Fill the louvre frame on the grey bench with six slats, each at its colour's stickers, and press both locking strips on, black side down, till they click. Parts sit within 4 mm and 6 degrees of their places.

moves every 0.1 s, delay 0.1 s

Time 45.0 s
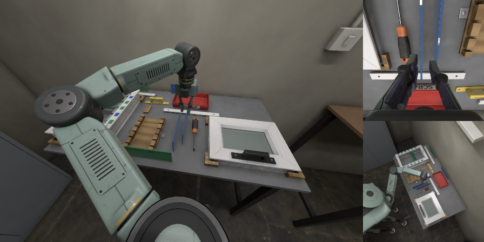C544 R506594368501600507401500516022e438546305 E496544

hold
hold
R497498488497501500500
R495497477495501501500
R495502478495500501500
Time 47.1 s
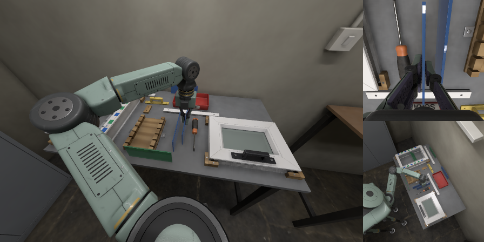C544 R505603359500600500401500517005e434550304 E496544

hold
hold
hold
hold
R500486500
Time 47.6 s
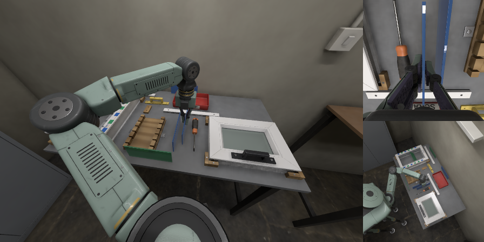C544 R505603359500600500401500517004e434550304 E496544

R500471500
R500455500
R499448500
R492449498500503501500
R483457494501507503500
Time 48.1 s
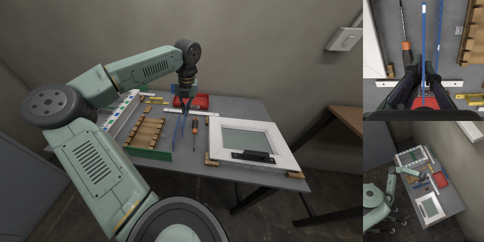C544 R505587360500600500401500517004e437542302 E496544

R470473490502512505500
R461489488502515507500
R455499486502518508500
R455501486503518508500
R454502485504518508500e475515470
